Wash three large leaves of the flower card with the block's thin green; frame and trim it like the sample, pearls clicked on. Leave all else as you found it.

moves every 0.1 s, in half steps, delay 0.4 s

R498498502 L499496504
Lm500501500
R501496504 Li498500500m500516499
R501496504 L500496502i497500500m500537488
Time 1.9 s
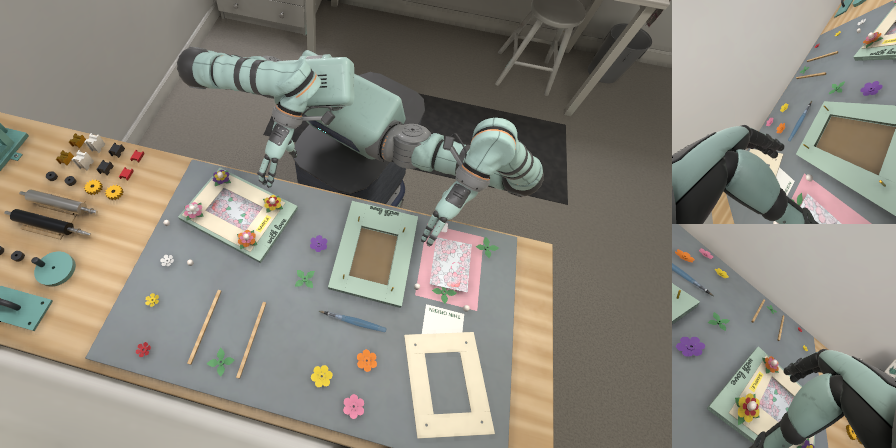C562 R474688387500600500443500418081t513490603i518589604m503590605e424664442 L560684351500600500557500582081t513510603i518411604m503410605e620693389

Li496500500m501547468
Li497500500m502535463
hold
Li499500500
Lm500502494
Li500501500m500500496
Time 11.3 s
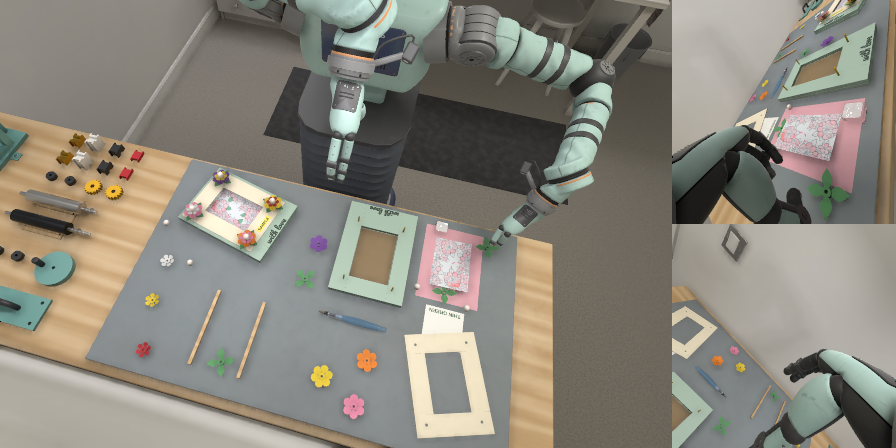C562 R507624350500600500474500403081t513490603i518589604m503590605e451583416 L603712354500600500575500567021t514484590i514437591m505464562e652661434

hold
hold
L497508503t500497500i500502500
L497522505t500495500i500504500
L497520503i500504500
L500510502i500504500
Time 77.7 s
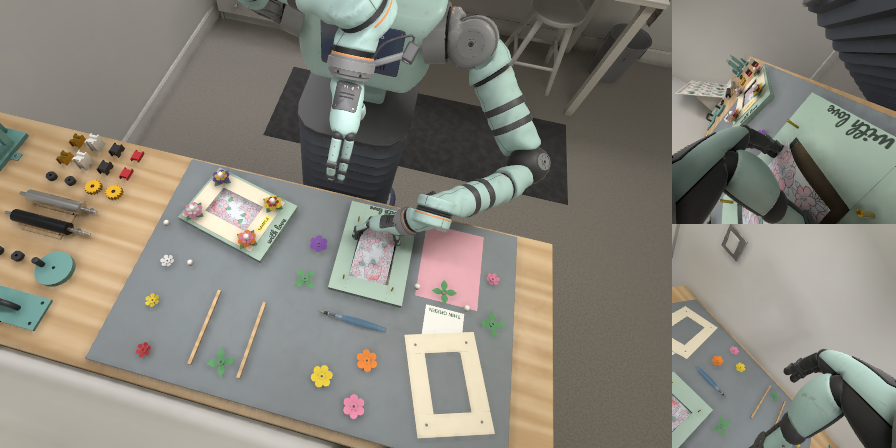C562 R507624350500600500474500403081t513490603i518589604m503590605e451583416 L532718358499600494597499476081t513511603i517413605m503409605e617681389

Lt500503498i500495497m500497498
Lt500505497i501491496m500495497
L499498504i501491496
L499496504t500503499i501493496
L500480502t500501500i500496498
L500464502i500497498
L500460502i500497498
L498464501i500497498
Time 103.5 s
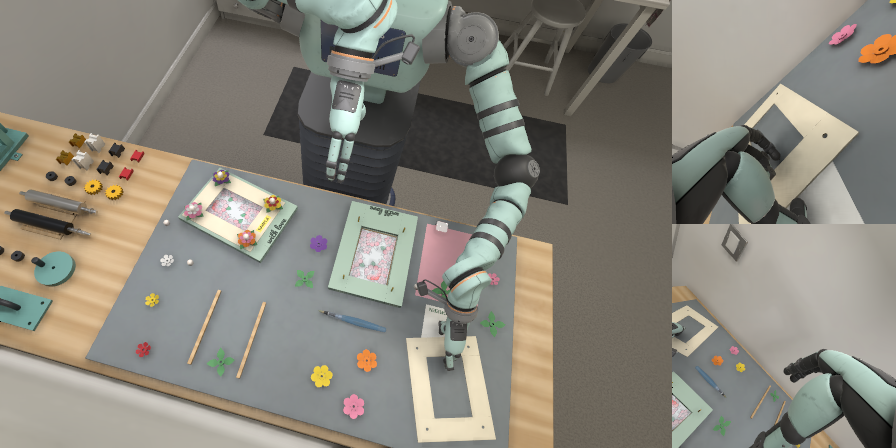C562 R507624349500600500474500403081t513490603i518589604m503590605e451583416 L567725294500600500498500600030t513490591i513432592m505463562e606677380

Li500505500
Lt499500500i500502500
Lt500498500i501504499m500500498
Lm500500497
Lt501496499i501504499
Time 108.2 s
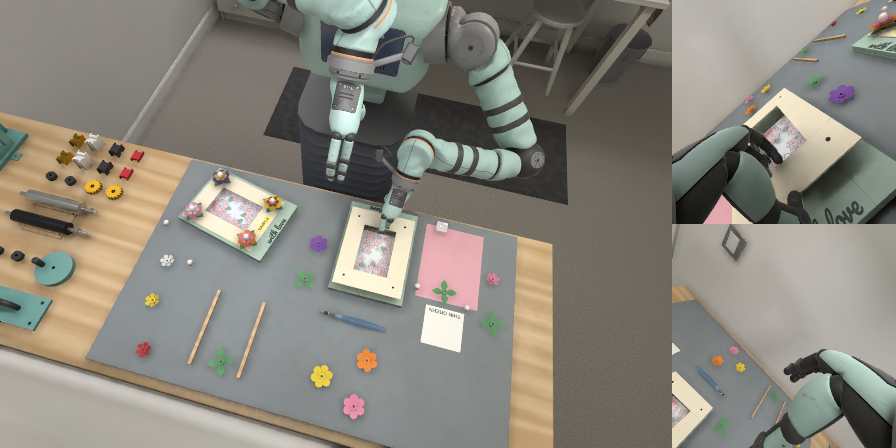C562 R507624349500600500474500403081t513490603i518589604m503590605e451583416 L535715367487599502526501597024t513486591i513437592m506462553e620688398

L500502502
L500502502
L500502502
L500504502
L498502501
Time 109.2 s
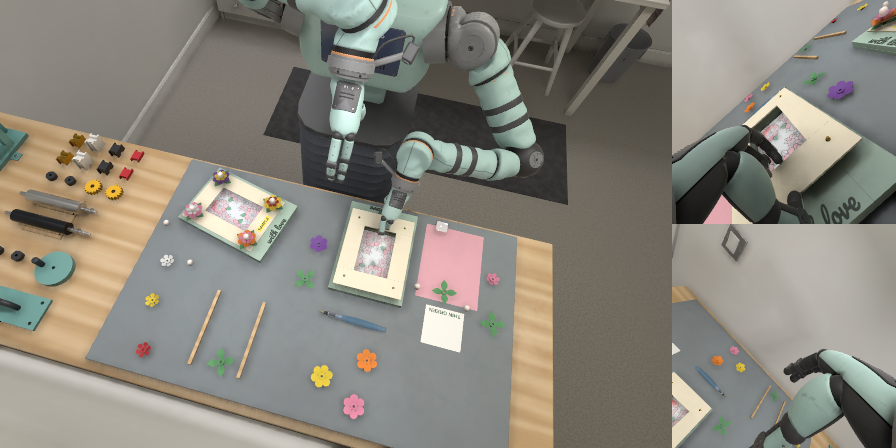C562 R507624349500600500474500403081t513490603i518589604m503590605e451583416 L535717368487599502525502597024t513486591i513437592m506462553e620689399

L500502502
L500508502
L500512502
L497512503
L497508503
L500504502
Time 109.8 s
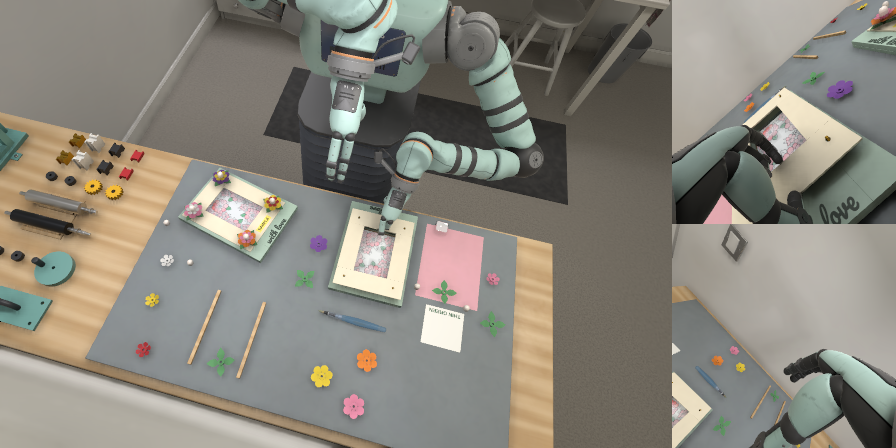C562 R507624349500600500474500403081t513490603i518589604m503590605e451583416 L536718368488599502525502597024t513486591i513437592m506462553e620689400

L500500502
hold
hold
Rm500499500
Ri498500500m500487500
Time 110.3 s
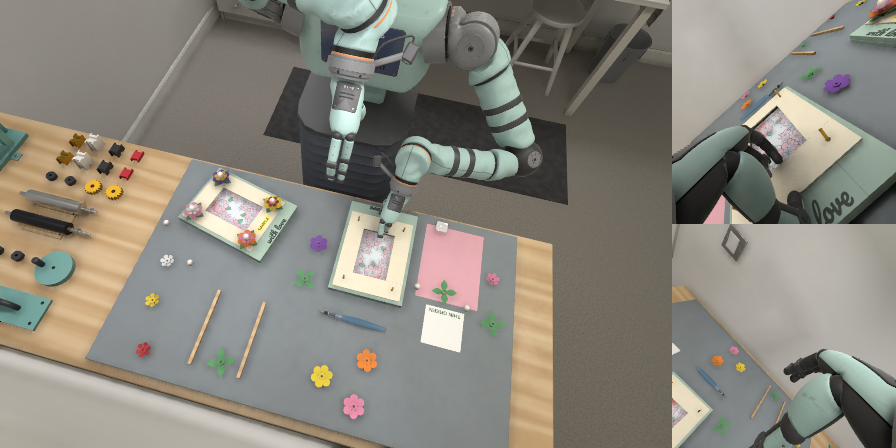C562 R507624349500600500474500403081t513490603i518589604m503590605e451583416 L536721368487599502525502597024t513486591i513437592m506462553e620690401

Ri497500500m500460488
Ri496500500m501454471
Ri497500500m502465461
Rm502485469
Ri499500500m501495484
hold
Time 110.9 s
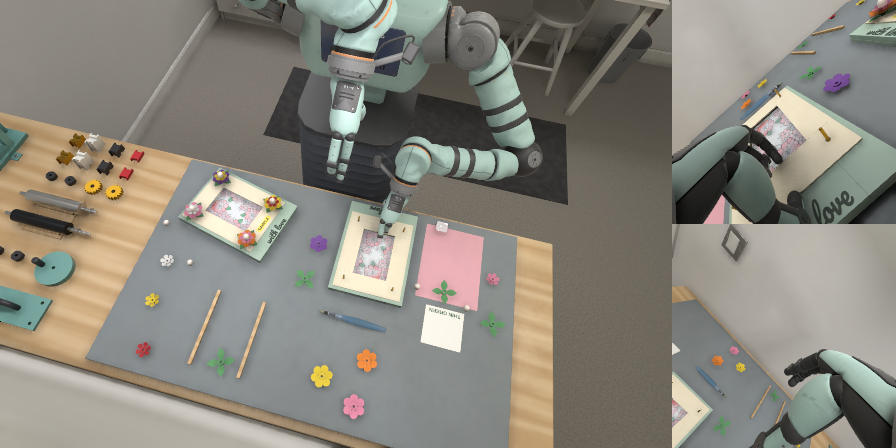C562 R507624349500600500474500403073t513490603i516589604m503561600e451583416 L535721368487599502525502597024t513486591i513437592m506462553e620690401

hold
R492520498500498500500t500505501i500495501 L500498502t501496499i501505499
R487548493t500509500i500490499 Lt499500500i500501500
R481572487500496500500t500511495i500489495 L498498501t500501500i500499500
R476590482500494500500t500513489i500488488 L498498501t499502500i499498500
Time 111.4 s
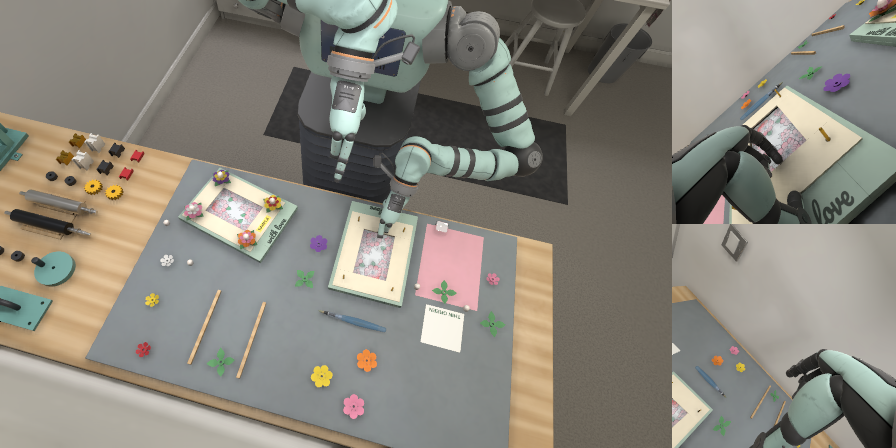C562 R507624349500600500474500403061t513490603i513589604m505537563e451583416 L535721368487599502525502597024t513486591i513437592m506462553e620690401

R474604479500492500500t500512487i500489488 Lt500503500i500497500
R474608479500492500500t500511491i500490492 L500494502t499503500i500496500
R474608481500494500500t500502499i500499500 L499474504t500504501i500495501m500501503
R474608481499494498500t500507499i501493498m500500498 L500450500m500500505e498482475
R472610481499492498500t500504499i500498499m500500499 L504432484500502500500i499497500m500500505e499466463
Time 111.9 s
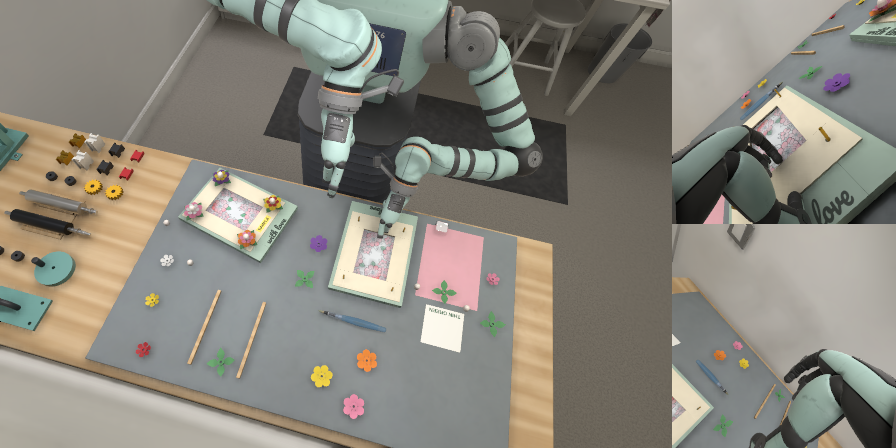C562 R503642345500600500478500402036t513505597i513572597m505536563e445593409 L535721368487599501525502597026t513487591i513435592m506462553e620690401

R472610479500492500500t500509497i501492497m500500499 L509426465500502498500m500500505
R474608479500492500500t500500499i500499500m500500501 L528442453499504496500m500501504
R474610479500494500500t500501499i500497500 L546464456499506496500
R476608482498494500500t501506498i501493498m500500498 L545478484500506498500
R479608484498494500500t501499500i500502501m500500501 L534486513500504500500m500500501
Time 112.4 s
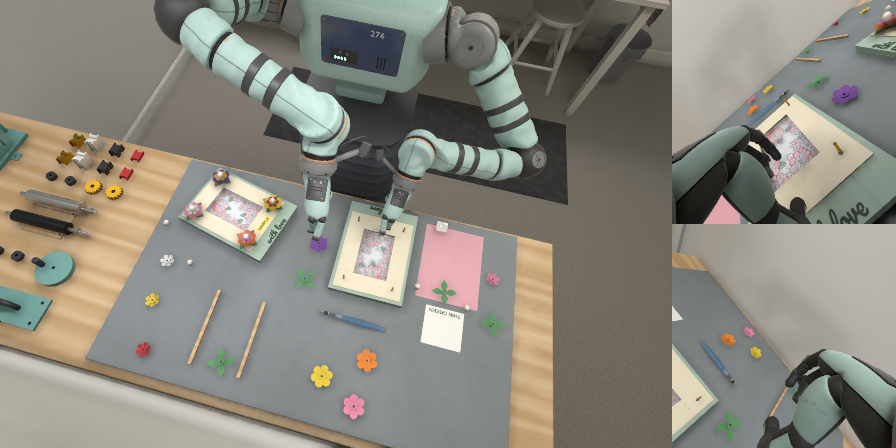C562 R495674339500600500485500401022t513515591i514563591m505536561e439610402 L536710365487599501526502597032t513491592i513430592m506463558e620684394

R483602487498496500500m500500501e500584490 L516490518498502500500
R486592490498496500500t500496501
R489570495
R494548499
R500522502 L500498502
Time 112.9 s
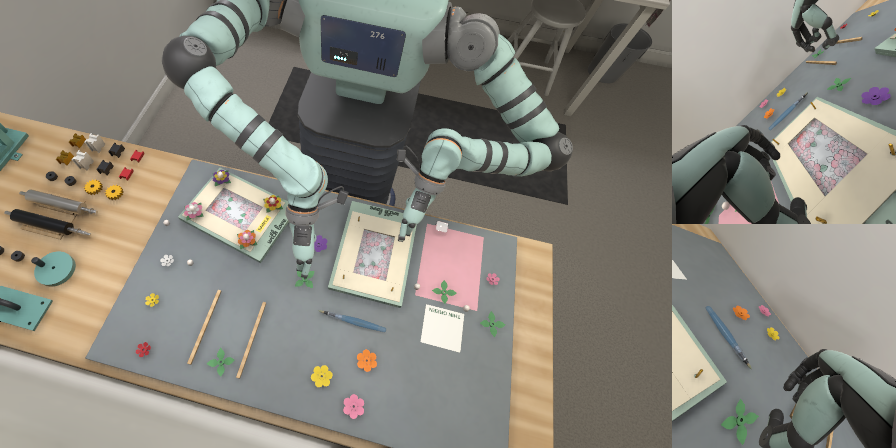C562 R489705333500600501491501400016t514519590i514559591m505536562e438632398 L546703359490599502530502595032t513492592i512429592m506464562e630675396

hold
R499496504
hold
hold
hold
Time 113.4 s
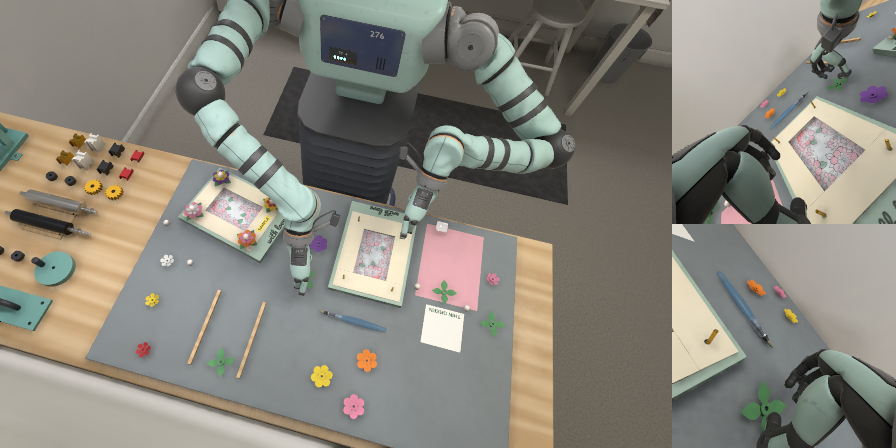C562 R488720332500600500493500400021t514516591i514563592m505536563e439640398 L546702360490599501530502595032t513492592i512429592m506464562e630675397

R497496503
R497494503
R497494503
hold
L498498501
hold
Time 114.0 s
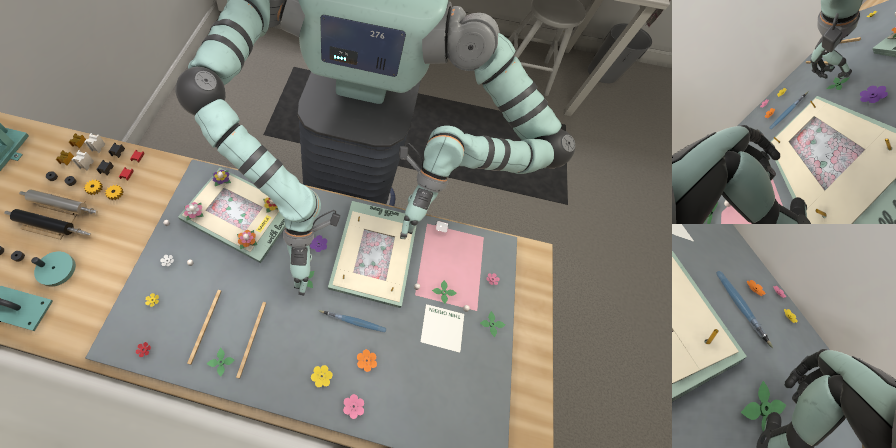C562 R488720332500600500493500400021t514516591i514563592m505536563e439640398 L546703360490599501530502595032t513492592i512429592m506464562e630675396

R501504504t500505500i500495500
R502516509
R502522509i500495500
R501518504i501495500
R500510502t501502500i501495500
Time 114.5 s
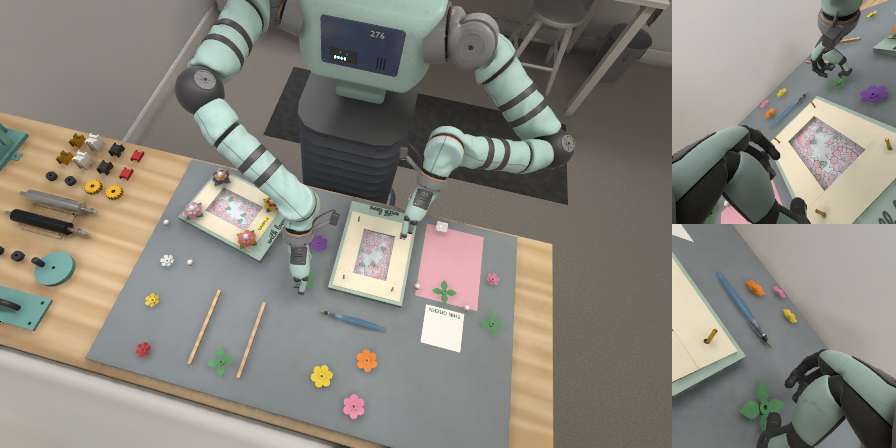C562 R488720332500600500493500400021t514516591i514563592m505536563e439640398 L546703359490599501530502595032t513492592i512429592m506464562e630675396

R500504502i501495500
Rt500503500i500495500
Rt500503500i500495500
Rt500504500i501494500
Rt500504500i501494500
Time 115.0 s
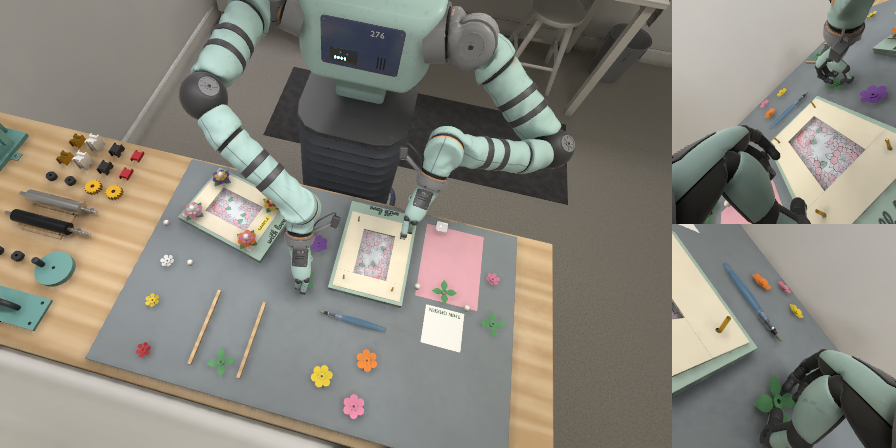C562 R488725333500600500493500400011t514522591i515554592m505536563e440644398 L546703359490599501530502595032t513492592i512429592m506464562e630675396

Rt500499500i501494500
Ri501493498
Rt500502498i500496497m500500499
Rt501505498i501496497m500500497
hold
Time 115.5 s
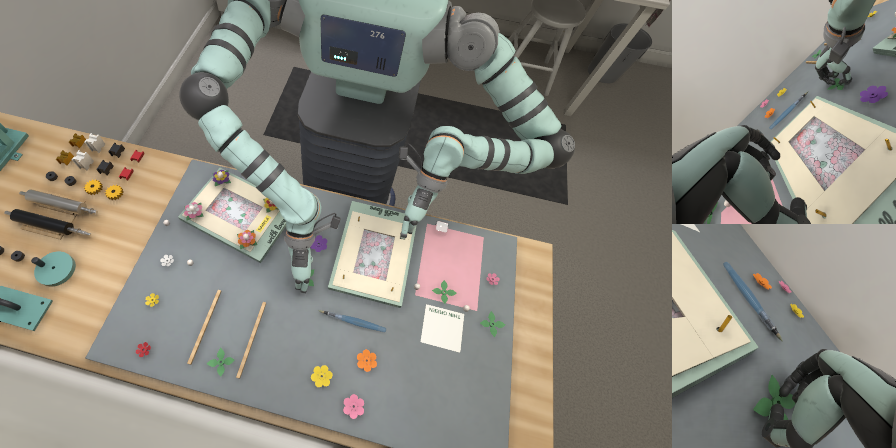C562 R488725333500600500493500400005t514525591i515549593m505536563e440643398 L546703360490599501530502595032t513492592i512429592m506464562e630675396

Rm500500497
Rm500500497
R499490504
R499476504
R506452501500496500500m500500498
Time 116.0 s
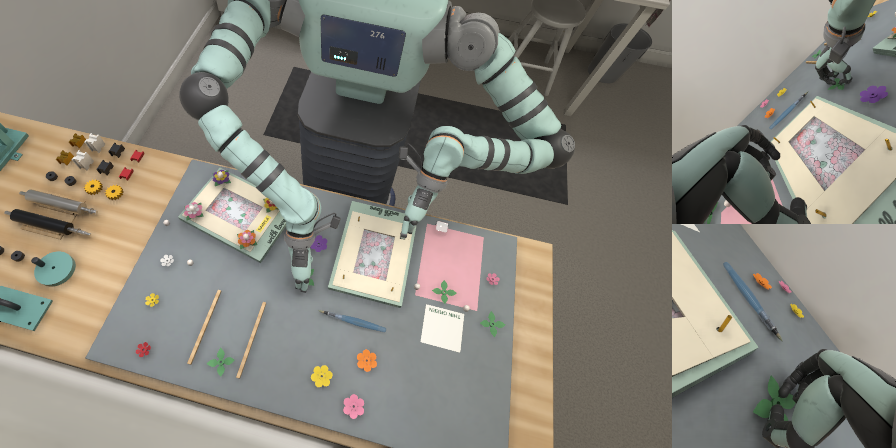C562 R488725333500600500493500400005t514524591i516548593m505536560e440644398 L546703360490599501530502595032t513492592i512429592m506464562e630675396

R518426500500486500500
R537424499500470500500
R564442499500452500500
R579468497500442500500
R578492495500442500500
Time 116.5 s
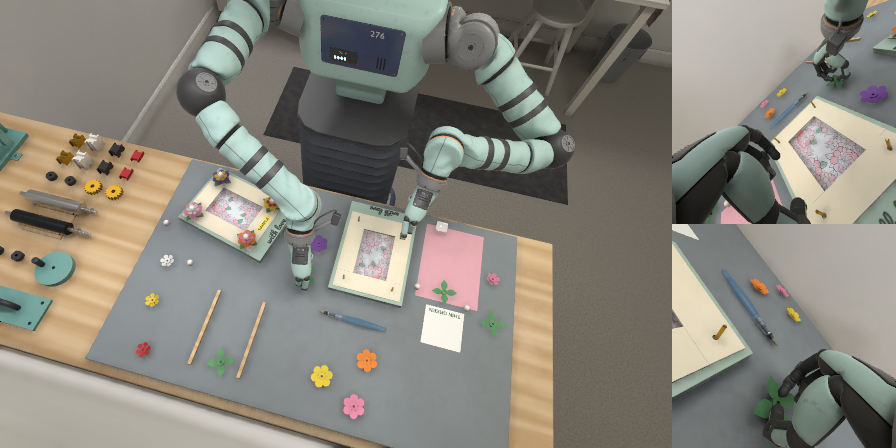C562 R489718333500600500496500400005t514525591i516548593m505537557e439637398 L546703359490599501530502595032t513492592i512429592m506464562e630675396

R561512497500452498500
R535528500499472498500
R516528504498488500500
R503514503500496500500
hold
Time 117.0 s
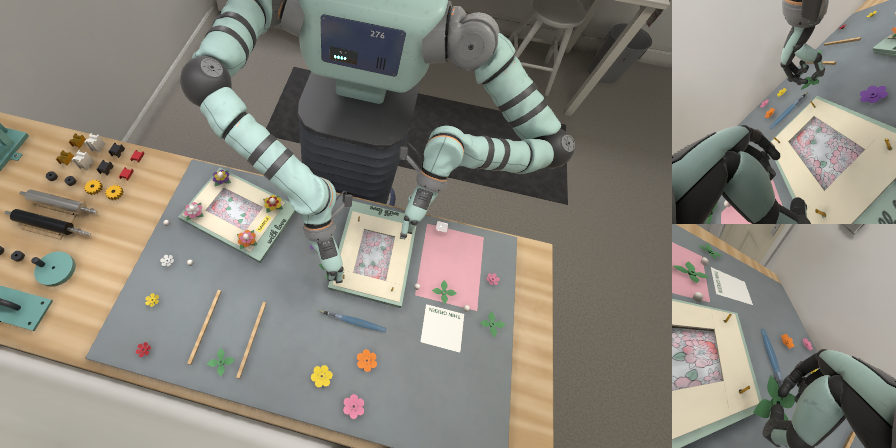C562 R508708331499600500541501409005t514525591i516548593m505537556e446635395 L546703359490599501530502595032t513492592i512429592m506464562e630675396

hold
hold
R501500504
R501502504
R499504504
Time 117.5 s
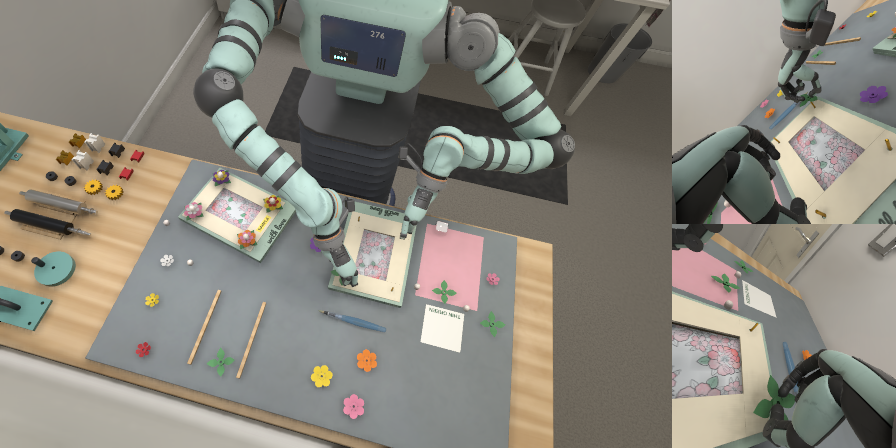C562 R511713331500600500550500413005t514525591i516548593m505537556e448639395 L546703360490599501530502595032t513492592i512429592m506464562e629675396

R499506504
R499506504
R499506504
hold
hold
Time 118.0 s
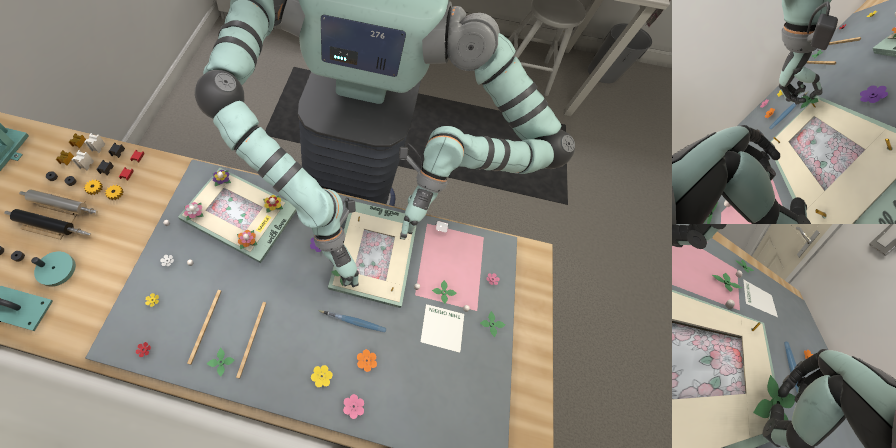C562 R512715331500600500550500413005t514525591i516548593m505537556e448640395 L546703360490599501530502595032t513492592i512429592m506464562e629675396

hold
hold
hold
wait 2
R499506504
R499512506
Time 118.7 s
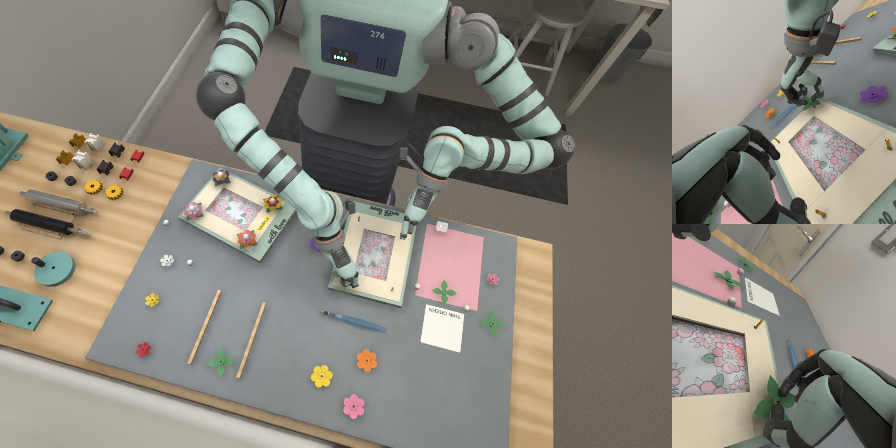C562 R512716331500600500549500413005t514525591i516548593m505537556e449641395 L546703359490599501530502595032t513492592i512429592m506464562e630675396

R499512504
R499510504
Rt501505498i500494496m500501499
hold
hold
R499498504t501502499i501496498
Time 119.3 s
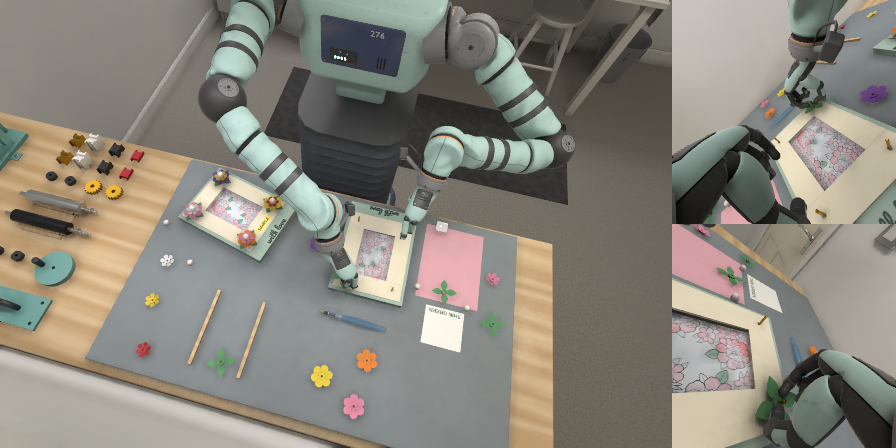C562 R512719332500600500549500413005t514525591i516548593m505537556e449643395 L546703359490599501530502595032t513492592i512429592m506464562e630675396

Rt500494503i499507501m500500502
Rt499484505i498520503m500498504
R500498502t499481505i498524503m500500505
Rt499486502i498520501m500500505
Rt499491499m500500504
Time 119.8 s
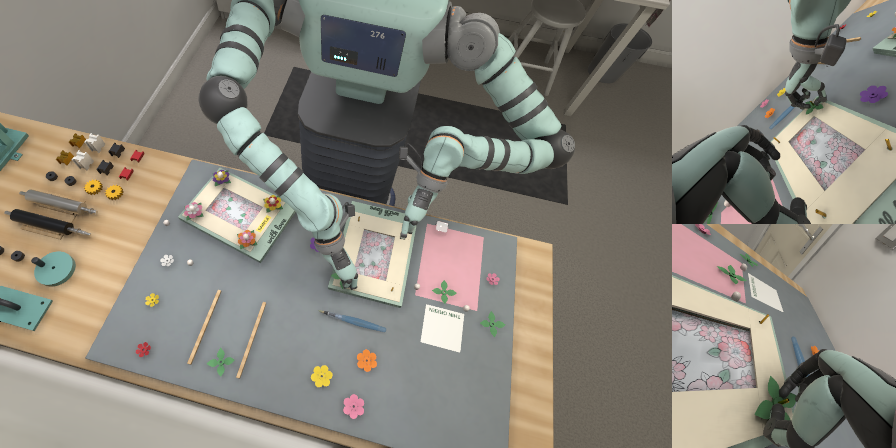C562 R512720332500600500549500413006t514525591i515549593m505537555e449643395 L546703359490599501530502595032t513492592i512429592m506464562e629675396

hold
R497494503t500496499i500501500
R497474503i500499500
R496452507t500501500
R482442531
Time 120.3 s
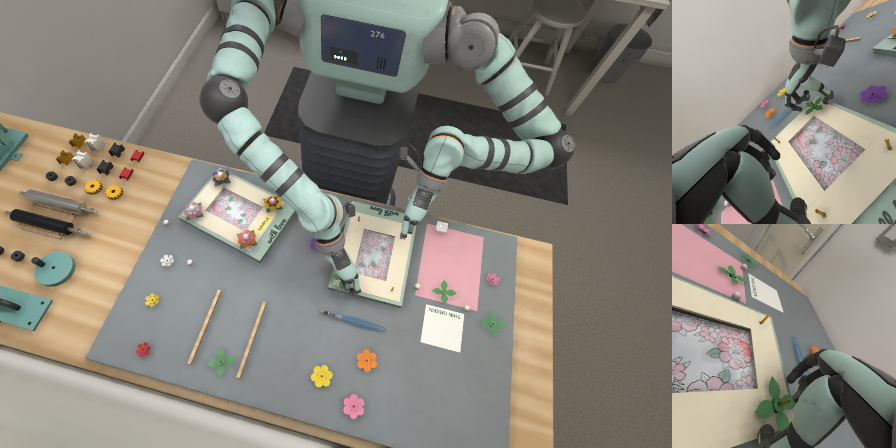C562 R512720332500600500549500413038t513505595i512574596m505536562e450643395 L546703360490599501530502595032t513492592i512429592m506464562e629675396

R466442555500502500500e438454517
R450466578500504500500e421470528
R442496591500506498500
R449528582
R459550564502502500500
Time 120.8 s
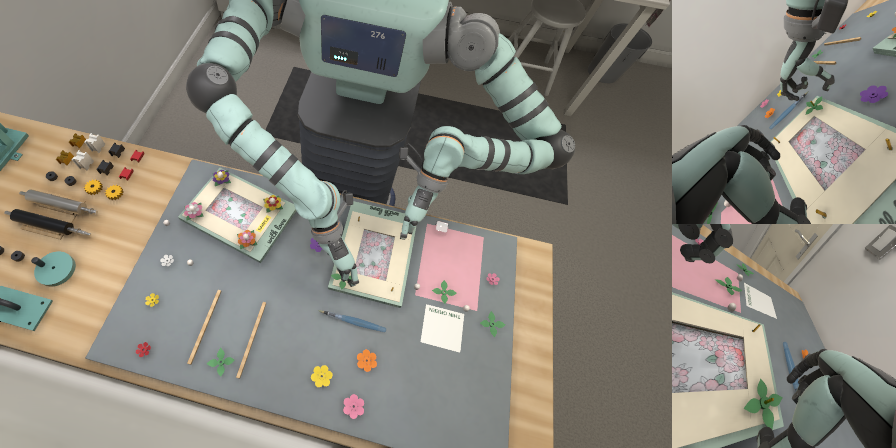C562 R508709337500600500549500413038t513505594i512574596m505536562e441634397 L546703359490599501530502595032t513492592i512429592m506464562e630675396

R476550537
R492540515
R499522506
R499506504
hold
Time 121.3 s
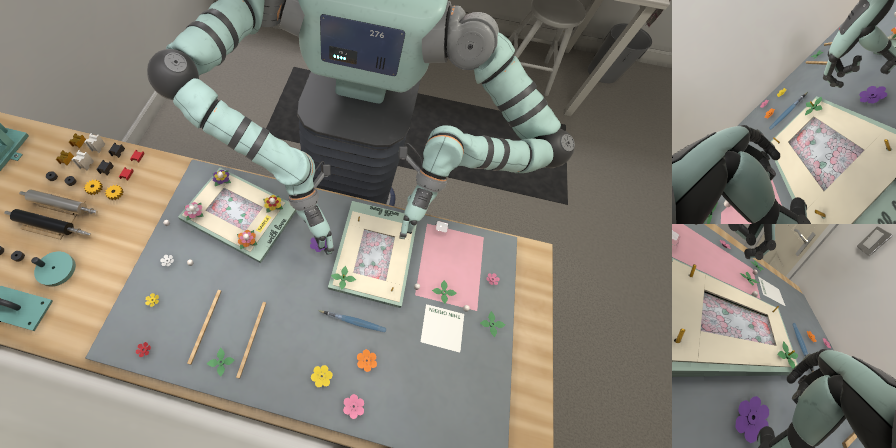C562 R496716355500600500546499411037t513505595i512574596m505536562e426638404 L546703360490599501530502595032t513492592i512429592m506464562e630675397

hold
R499510504500502500500t500505496i500495496
R499522504500504500500
R500522502t500505497i500495497
R500516502t501505499i501496499
Rt501505499
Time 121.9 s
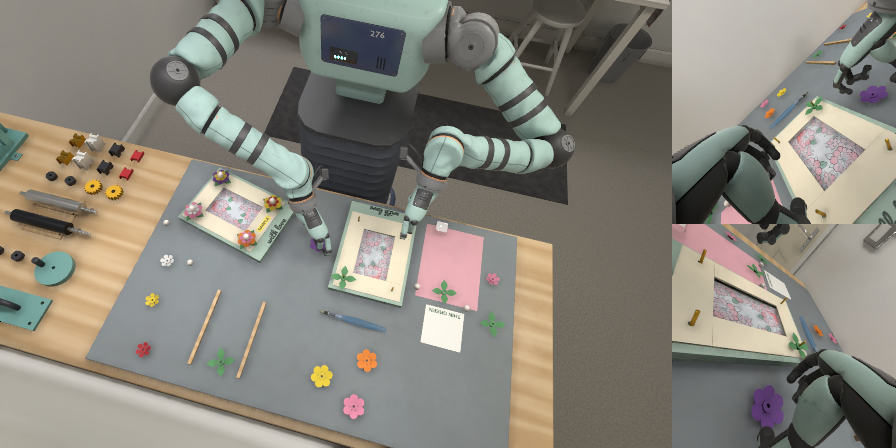C562 R496720356500600500546500411037t513505594i512573595m505536562e426641404 L546703360490599501530502595032t513492592i512429592m506464562e630675396

R500500502t501505500i501495500
R500498502t500504500i500495500
Ri500495500
Rt500499500i500499500
Rt500499500i500498499m500500499
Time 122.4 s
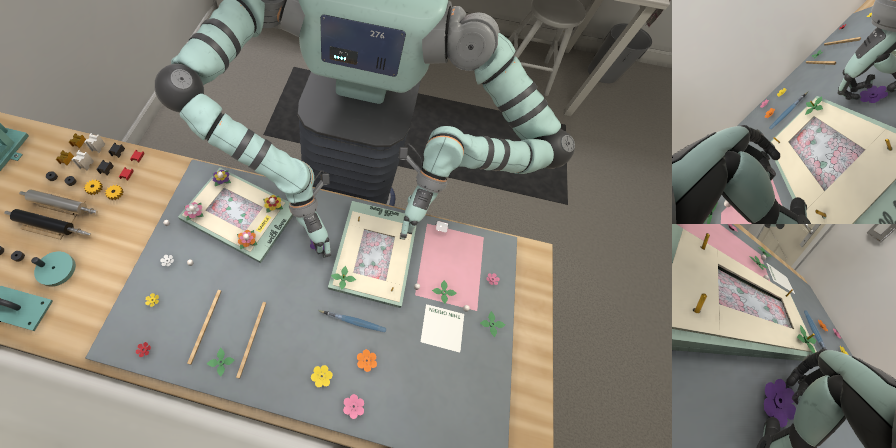C562 R496725356500600500544500410025t513514590i513566592m505536562e427644404 L546703359490599501530502595032t513492592i512429592m506464562e630675396

Rt500501499i500497498m500500497
Rt500502499i501496499
Rt500504499m500500497
Rt500502500i500498500m500500497
Rt500501500
hold
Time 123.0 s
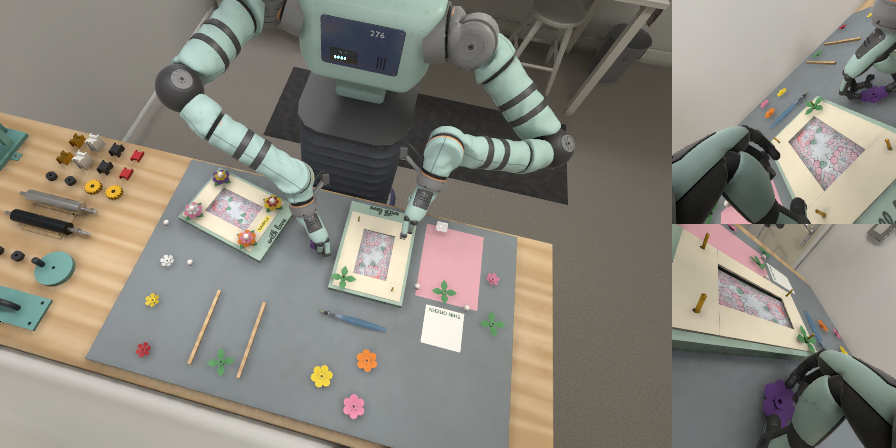C562 R496725356500600500544500410021t513515590i514561591m505536561e427644404 L546703360490599501530502595032t513492592i512429592m506464562e630675396

R500494502 L502498499500502500500t500497498i501503499
R500484502 L515500481500510498500t500495498i501505499
R500470502 L531502460499520496500t500496499
R505446495500502500500 L547504437497534495500t500495500i500505500
R513428481500506500500 L560508418496542493500t500498500i500502500
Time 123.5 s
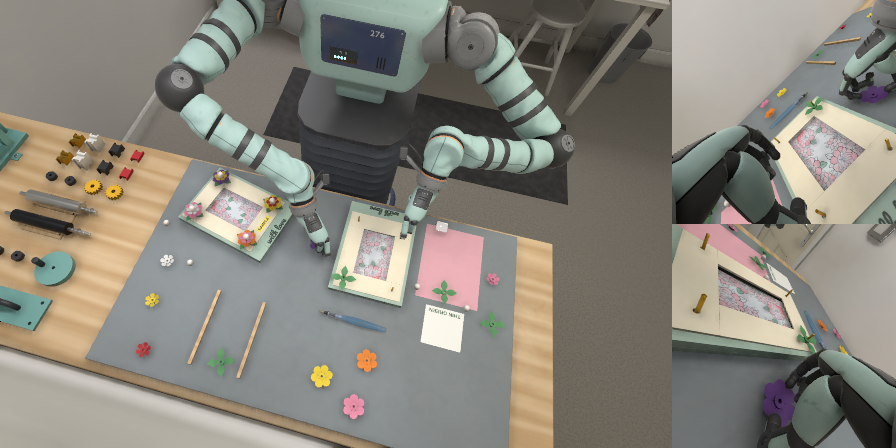C562 R496725356500600500544500410021t513516591i514562591m505536557e427644404 L546703359490599502530502595032t513491592i512429592m506464562e630675397

R533432451500512500500 L566514407496546493500t500496499i500504499m500500498
R550448422498518500500 L566522407496548493500t500499500i500501500m499500500e500490494
R555476411498520500500 L560538416495542495500i500503500e486514488
R551502418500520500500 L549552434495534495500i500500501m500500501e477526486
R533520449498514500500 L528552462495522495500i500502500
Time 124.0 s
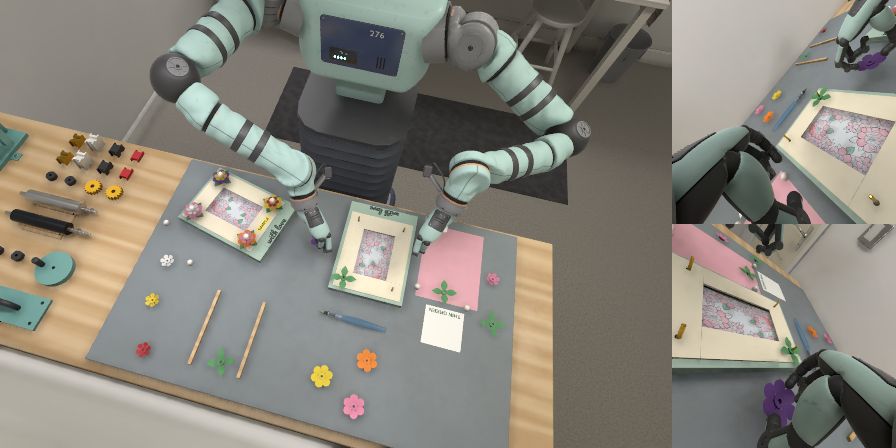C562 R498712352500600500541500409021t513516591i514562591m505536557e430634401 L558705343496600503556500583023t513485590i513436591m506464562e637666399

R514528479t500502499i500497499 L509540490t501500500i500499500
R501520496m500501499 L499522504499502498500
Rt500501499
hold
Rm500500501 L500498502
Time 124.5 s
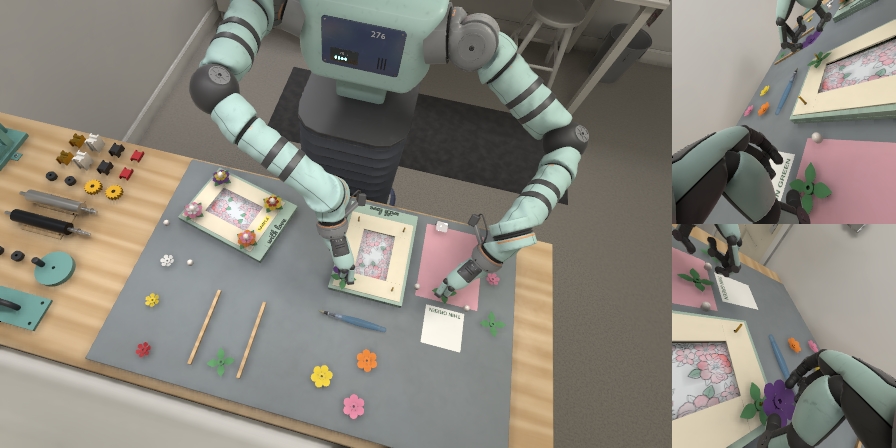C562 R511711332500600500527500404021t513516591i514562591m505536557e448639395 L572718325499600501578500562021t513484591i514438591m505464562e633671397

Ri500497500
hold
R497500503 L499502504t500495500i500505500
R497502503 L499516504498498500500
R499506504 L499522504i500505500
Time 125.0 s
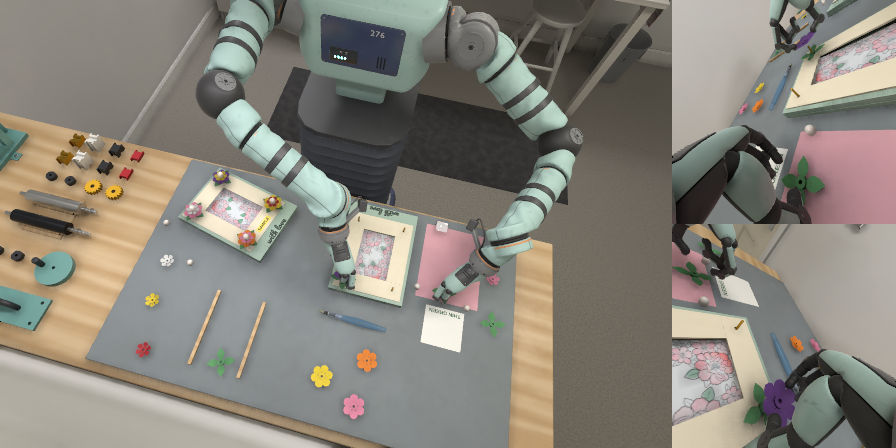C562 R511713332500600499527499404021t514516590i514562591m505537557e449639395 L571720325500600500579500562021t514484590i514437591m505464562e632672398

R499506504 L499516504500498500500i500505500
R500506502 L497508503t500498500i500505500
R498506501 L500502502i501505500
R497504503 L500498502t501497500i501505500
Lt501497500i501505500
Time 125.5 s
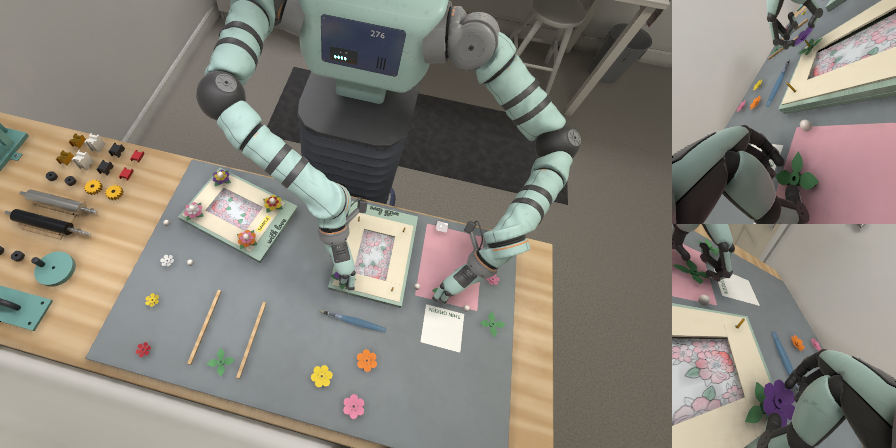C562 R511715332500600499527499404021t514516590i514562592m505537557e449641395 L572724325500600500578500563014t514480591i514442591m505464562e632674398

Lt500496500i500505500
Lt500496500i500505500
Li500499500
Lt500495499i500499499
Lt500495499
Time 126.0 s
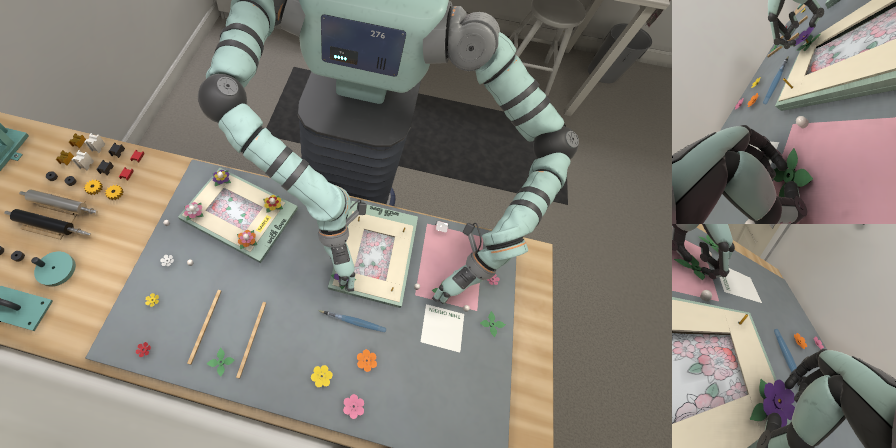C562 R511716332500600499527499404021t514516590i514562592m505537557e449642395 L572725325500600500578500563007t515476591i515449592m505464562e632674398

Lt500495499
Lt500495499
Li500501500
Li500501500
R500500502 Lt500495499i500501500
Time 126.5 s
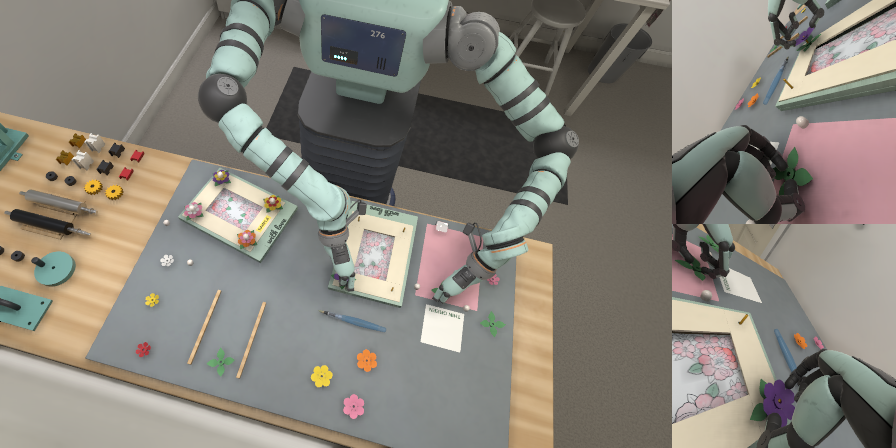C562 R511716332500600499527499404021t514516590i514562592m505537557e449642395 L572725325500600500578500563005t514473592i515448592m505464562e632674398

R500506502
R499508504
R497506503 Lt501495498
R498502501
hold
Lt500498498i500501499
Lt501498497i501503498
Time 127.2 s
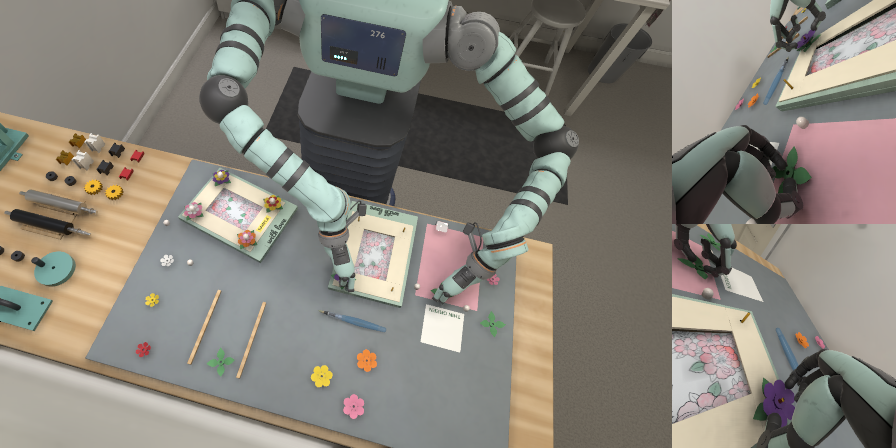C562 R511718332500600499527499404021t514516590i514562592m505537557e450643395 L572725325500600500578500563004t514472592i515446592m505464562e632674398

Lt501496497i501505498m500500497
hold
R499498504 L499494504
Ri500499500 L499484504m500500497
Rt500499500i500501500 L497468503
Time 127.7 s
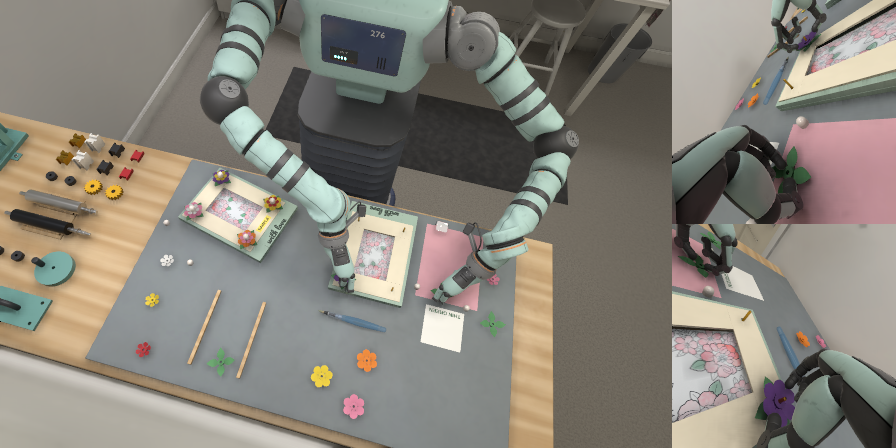C562 R511718332500600499527499404021t514516590i514562592m505537557e450643395 L572725325500600500578500563005t514472591i515447592m505464562e632674398

Rt500498500i500502500 L490444514500502500500
R498494501t500497500i500502500 L482428531500504500500m500500498
R497468503t499497500i499503500 L466434562500506500500
R499440504t498497500i499505499m500500502 L449450590500510500500
R501432504t500498500m500500504 L439470604500512500500
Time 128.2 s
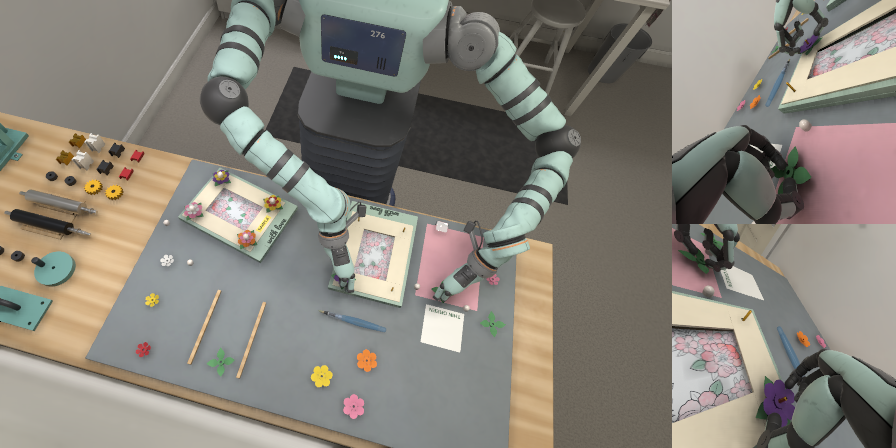C562 R511719332500600499527499404022t514515590i513562592m505537557e450643395 L571720326500600500578500563005t514473591i515447592m505464557e633671398

R499442504 L438486608502512500500
R500466502m500500503 L441500605502512500500e498520510
R498488501t500499500 L446512594502512500500
L464524561
L480530530501504502500
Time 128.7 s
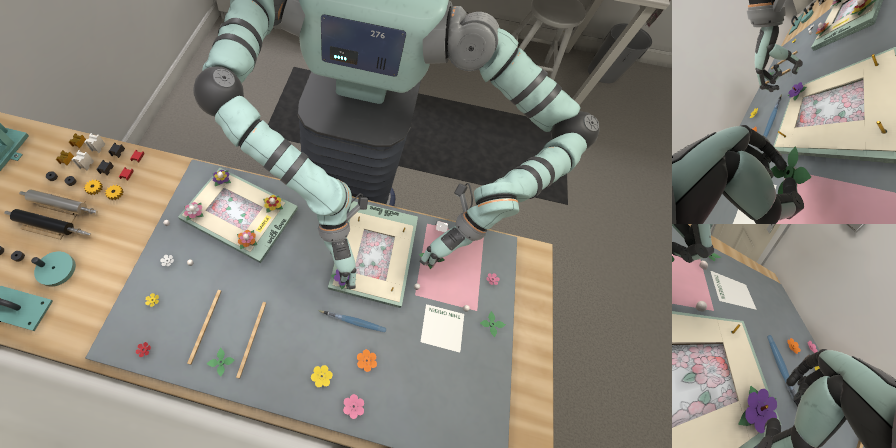C562 R511707332500600499527499404028t513511590i513568591m505537560e448634395 L559707346501600499583500556005t514473591i515447592m505464556e639665401

L490518514
L499504506500500500500
hold
hold
L501498502
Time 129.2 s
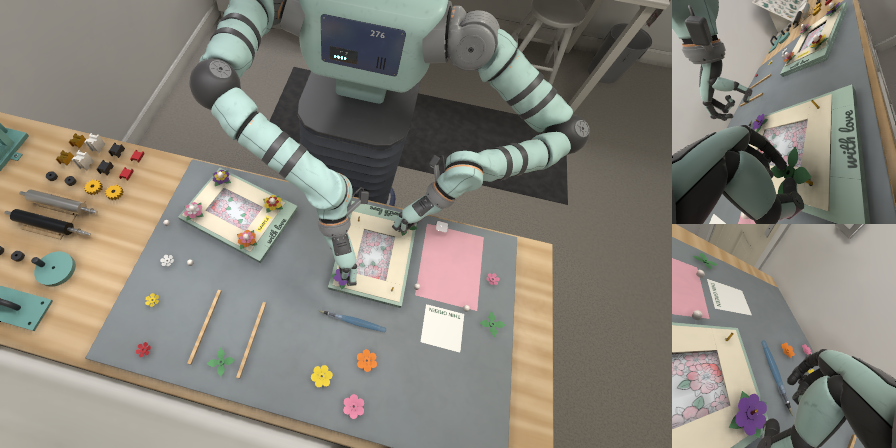C562 R511705332500600499527499404030t513511591i513569591m505537562e448633395 L549713363500600500586500551005t514473591i515447592m505464556e637672404

L504500501
L504500501
L503500503
L501500502
L500500502
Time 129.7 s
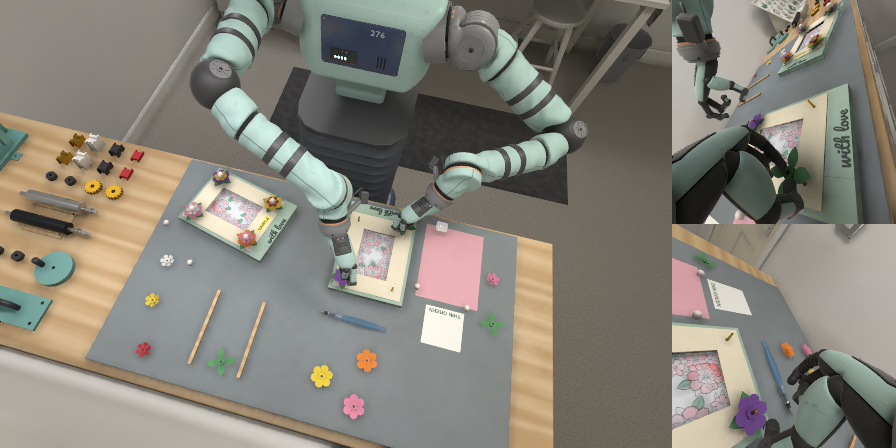C562 R511705332500600499527499404030t513511591i513569591m505537562e448633395 L550714363500600500586500551005t514473591i515447592m505464556e637672404

L498502501
L500504502
L499504504
L499504504
R500496502
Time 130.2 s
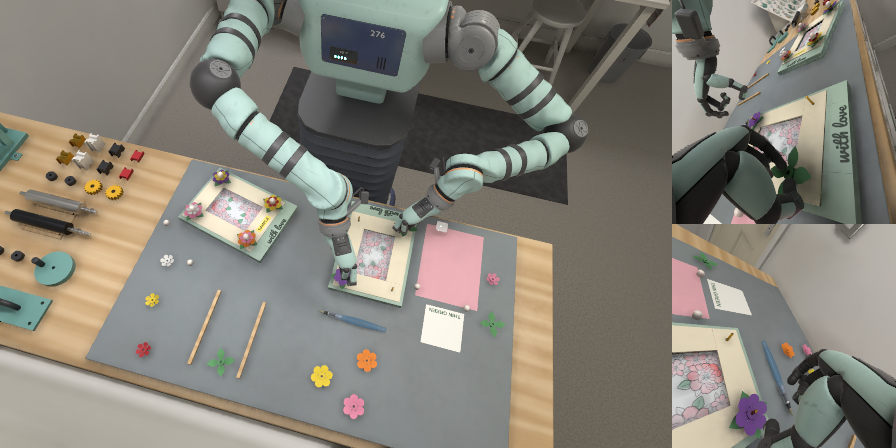C562 R511705332500600499527499404030t513511591i513569591m505537562e448633395 L551715363500600500586500551005t514473591i515447592m505464556e638672405

hold
hold
L500506502
L500514502
L500514502
L499508504
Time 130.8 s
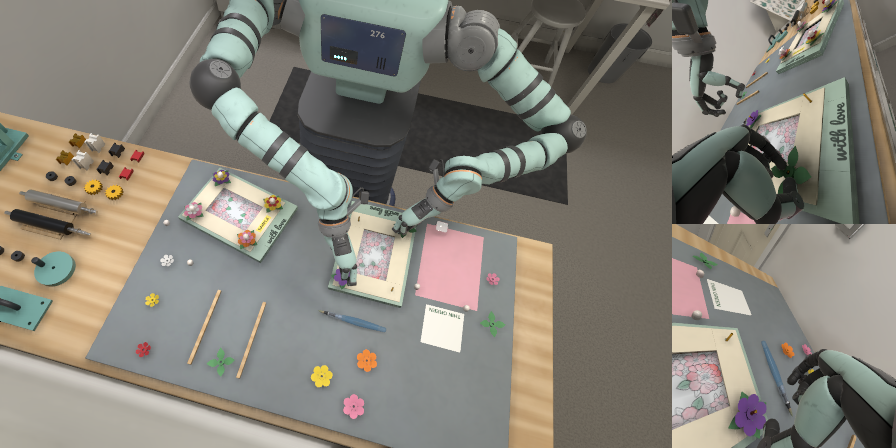C562 R511705332500600499527499404030t513511591i513569591m505537562e448633395 L551716363500600500586500551005t514472591i515447592m505464556e638673405

L499502504
hold
L500498502
hold
R495496505500502500500 Lm500499499
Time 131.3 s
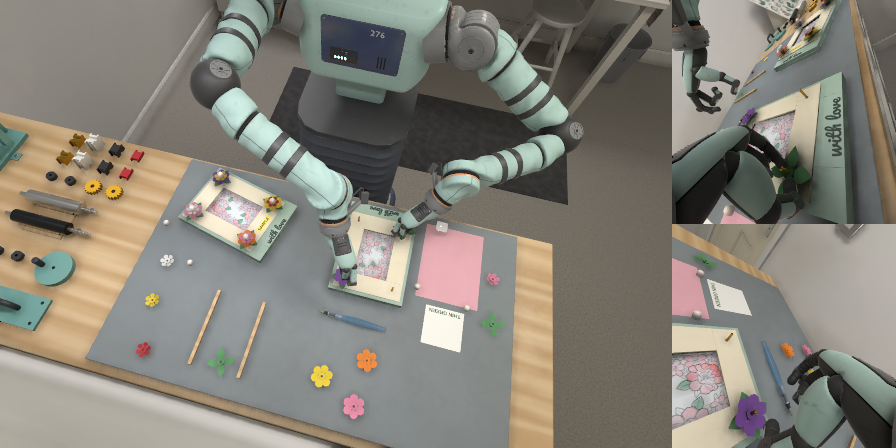C562 R511705332500600499527499404030t513511591i513569591m505537562e448633395 L551719363500600500586500551005t514472591i515447592m505464556e637675406

R479496511 Lt500502501i500499500m500500501
R458494520500502500500 L500498502t499512504i498488503m500500504
R435490529500504500500 Lt498521505i498481504m500501506
R415488536500506500500 L497498503t498519503i498483503m500500505
R403488542500508500500 Li499488501m500500503
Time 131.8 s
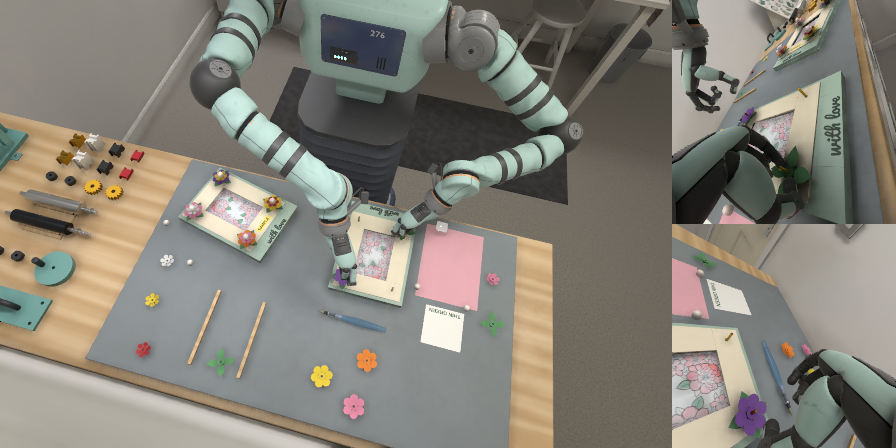C562 R510705333500600500526499403030t513511591i513569591m505537562e446633396 L551719363500600500586500551005t514472591i515447592m505463555e637675406

R401490543502508500500 Lt500507499
R405490542502506500500
R417490537502506500500 L500492502t500501500
R437492528 L500472502
R458494520502502500500 L497450497i501501500
